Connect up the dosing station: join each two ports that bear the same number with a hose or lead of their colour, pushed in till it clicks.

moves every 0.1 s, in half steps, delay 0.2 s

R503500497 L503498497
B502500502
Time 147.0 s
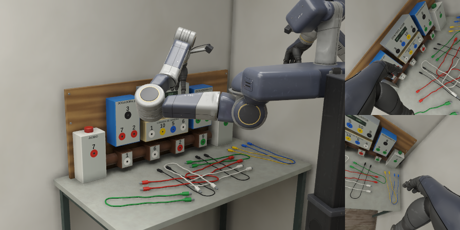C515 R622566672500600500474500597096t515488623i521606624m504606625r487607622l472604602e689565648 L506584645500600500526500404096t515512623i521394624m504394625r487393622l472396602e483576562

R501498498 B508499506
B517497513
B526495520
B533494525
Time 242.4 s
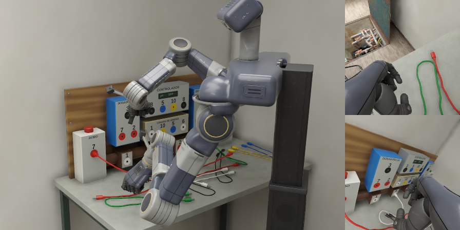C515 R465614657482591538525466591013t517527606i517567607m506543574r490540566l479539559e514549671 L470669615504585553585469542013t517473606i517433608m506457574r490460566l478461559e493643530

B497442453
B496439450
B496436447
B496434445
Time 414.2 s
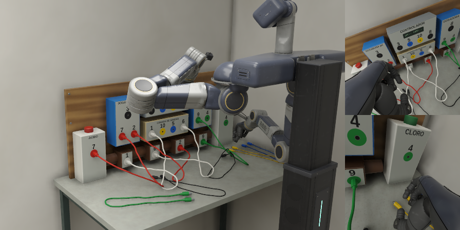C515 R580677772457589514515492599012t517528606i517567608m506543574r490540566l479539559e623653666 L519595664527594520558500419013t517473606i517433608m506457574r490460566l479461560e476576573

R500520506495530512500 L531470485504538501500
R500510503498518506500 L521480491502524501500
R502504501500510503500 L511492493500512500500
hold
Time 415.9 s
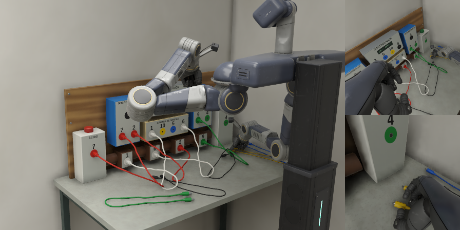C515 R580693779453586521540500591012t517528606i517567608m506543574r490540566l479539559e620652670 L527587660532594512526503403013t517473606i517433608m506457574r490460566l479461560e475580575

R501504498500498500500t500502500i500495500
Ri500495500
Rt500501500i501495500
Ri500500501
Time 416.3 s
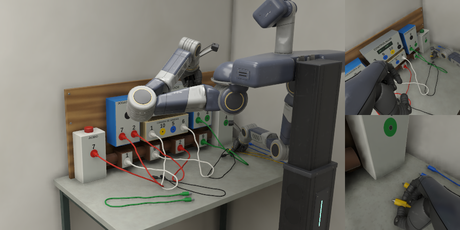C515 R580695779452586521540500592004t518533606i518560608m506543574r490540566l479539559e620652670 L527587660532594512526503403013t517473606i517433608m506457574r490460566l479461560e475580575

Rt501510495i502489494m500500499r500500499l500500499
Rt502522487i504480486m500500497r500500497l500500497
Rt504529479i507473478
Rt504526482i506476481m500500497r500500497l501501497
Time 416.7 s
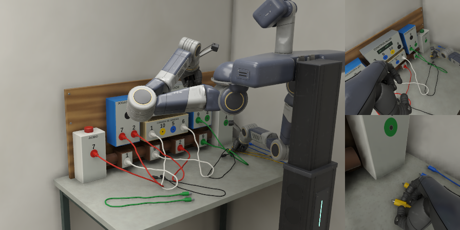C515 R580695779452586520540500592001t518534606i518557607m506543573r490540565l479539559e620652670 L527587660532594512526503403013t517473606i517433608m506457574r490460566l479461560e475580575

Rt504527480i506475479m500500497r500500497l501501498
R503498500t504527480i506474479m500500497l501501498
R503490500m500500497r500500497l500500498
R503476500t504525482i506475481m500500497l500500498
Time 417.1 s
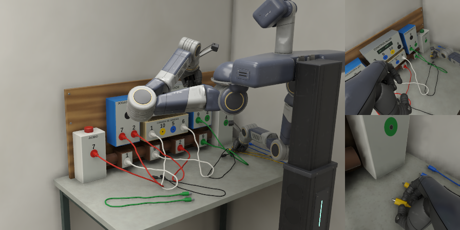C515 R580695779453586520540500592000t518536605i519557607m506544569r490540561l479540555e620652670 L527587660532594512526503403013t517473606i517433608m506457574r490460566l479461560e475580575

R501454498t503521485i505478484m500500497r500501497l500500498
R502436494503502500500t502518488i504481487m500500497r500501497l500501498
R507420482505506497500t501514492i503485491m500500497l500501498
R511412465511510493500t501512493i503486492m500500497r500501498l500501498
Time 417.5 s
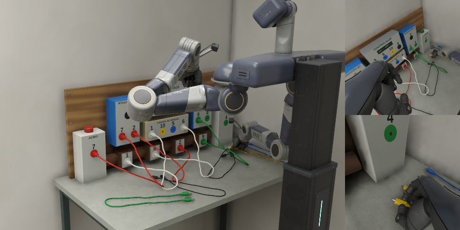C515 R580688779453586521540500592000t518536606i518557608m506544565r490540558l479540553e620652669 L527587660532594512526503403013t517473606i517433608m506457574r490460566l479461560e475580575

R520412443519516490500t502514491i503485490m500501498
R525416424524522487500t503517489i504482488r499501499
R529416411528524482500t503520487i505480486m500501500r499502500
R530416407528526479500t503523485i505478484
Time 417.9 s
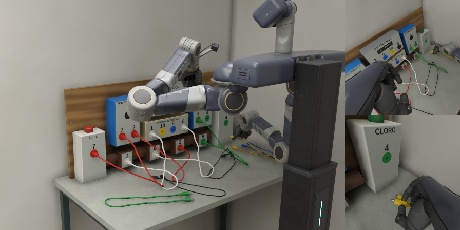C515 R584670770461585534548488587000t518535606i519557608m506544562r490541556l478541550e627653660 L527587660532594512526503403013t517473606i517433608m506457574r490460566l479461560e475580575

R531418408528528477500t503525482i506476481r500501500
R529420411528528477500t504528479i507474478
R526426417524526478500
R524436429520522480500t504527480
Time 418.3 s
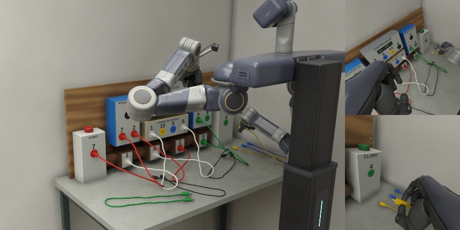C515 R591652751483580558560462570000t518536605i519557607m506545562r490543556l478542550e637653653 L527587660532594512526503403013t517473606i517433608m506457574r490460566l479461560e475580575

R519454447514516483500
R513472466509510489500
R506488484504506495500
Rt503525482i506475480
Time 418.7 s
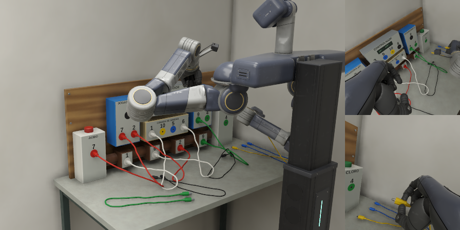C515 R596639738502573569563446555000t518536605i518557607m506545562r490543556l478542550e640653654 L527587660532594512526503403013t517473606i517433608m506457574r490460566l479461560e475580575

Rt503522486i505478484m500501499r500501499l500501499
Rt502518489i504481488m500501498r500501498
R503498500t501514492i503485491
Rt501512493i503486492
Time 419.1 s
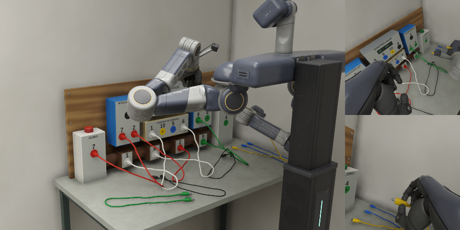C515 R596639737504572570563444554000t518536606i519557608m506545562r490543555l478542550e639653654 L527587660532594512526503403013t517473606i517433608m506457574r490460566l479461560e475580575

Rm500500501r499500500l500500501 B501505505
B502516516
B503529530
B504542542
